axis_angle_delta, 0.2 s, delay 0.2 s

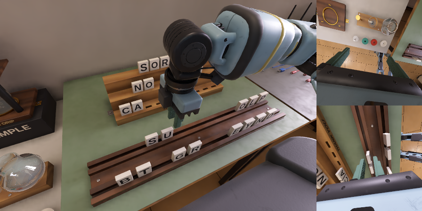R 407 -178 974, 1 1 -100, -100 1 -1, 24. L 402 381 1118, 0 0 -100, 0 -100 0, 110. Base. Head -24 46. Camera 194 -33 1293, 63 -28 -72, -41 -91 0

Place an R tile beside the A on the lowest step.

right position: -6.3 -2.9 -2.3; rotation: -0.16 0.98 -0.06 0.5
left position: 0.0 0.0 -0.1; rotation: 0.64 0.77 0.01 0.1
